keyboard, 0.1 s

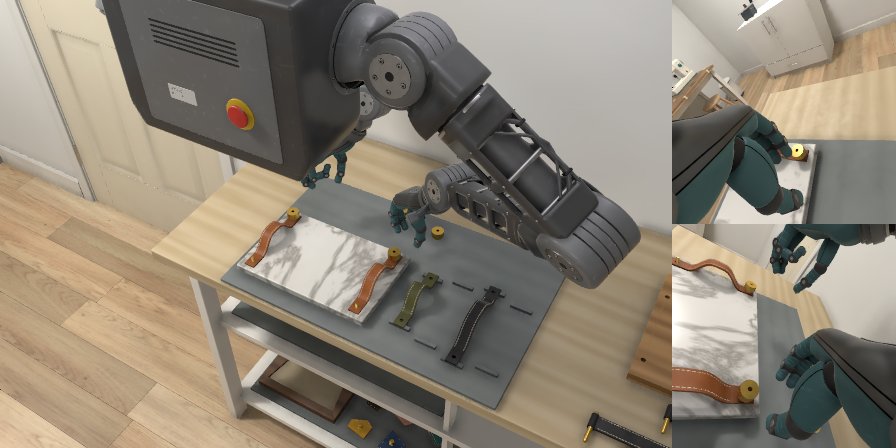R 91 1001 1023, 0 100 0, -50 0 87, 40, tips 14 19 124, 24 74 125, 7 74 125, -10 40 66. L -80 957 1156, 1 100 0, 100 -1 10, 40, tips 15 -19 125, 24 -74 126, 6 -75 125, -10 -40 66. Base. Camera 1094, -4 69 73, 100 6 0

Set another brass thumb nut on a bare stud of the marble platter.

R> d9 w3 q7 x1 L> d17 r1 w1 q7
